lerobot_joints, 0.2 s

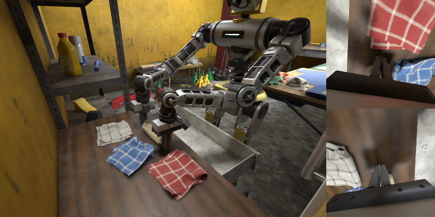R joints 51 9 -48 56 37 -89 -59, 553 -111 843, 6 0 -100, -100 -2 -6, 5. L joints 43 -3 -23 57 11 -95 -67, 549 101 845, 6 1 -100, 100 3 6, 5. Torso joints 483. Base. Camera 809 517 1269, -45 -76 -46, -85 52 -2
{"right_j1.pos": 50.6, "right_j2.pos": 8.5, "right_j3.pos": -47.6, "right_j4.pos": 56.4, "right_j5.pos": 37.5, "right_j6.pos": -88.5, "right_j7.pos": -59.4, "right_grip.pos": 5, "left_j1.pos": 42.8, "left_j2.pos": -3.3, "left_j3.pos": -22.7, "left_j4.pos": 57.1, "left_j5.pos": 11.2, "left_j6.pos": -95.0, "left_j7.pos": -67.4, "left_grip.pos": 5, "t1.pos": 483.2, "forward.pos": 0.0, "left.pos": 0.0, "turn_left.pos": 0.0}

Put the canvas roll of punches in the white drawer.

{"right_j1.pos": 48.8, "right_j2.pos": 11.7, "right_j3.pos": -47.5, "right_j4.pos": 66.1, "right_j5.pos": 36.1, "right_j6.pos": -90.4, "right_j7.pos": -56.0, "right_grip.pos": 4, "left_j1.pos": 39.5, "left_j2.pos": -1.8, "left_j3.pos": -23.4, "left_j4.pos": 67.2, "left_j5.pos": 10.1, "left_j6.pos": -97.5, "left_j7.pos": -65.9, "left_grip.pos": 0, "t1.pos": 483.3, "forward.pos": -0.1, "left.pos": 0.0, "turn_left.pos": 0.0}
